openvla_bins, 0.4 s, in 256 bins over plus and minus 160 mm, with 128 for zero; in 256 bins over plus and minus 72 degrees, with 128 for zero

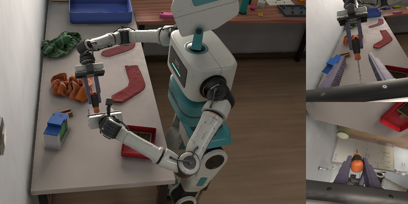R -256 -7 1743, 21 94 -27, 95 -14 27, 31. L -226 35 1662, -30 -24 92, 95 -14 27, 66. Base. Camera 1403, 7 -77 -64

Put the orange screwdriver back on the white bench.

128 128 128 128 128 128 41 119 122 153 128 128 128 117 128 128 128
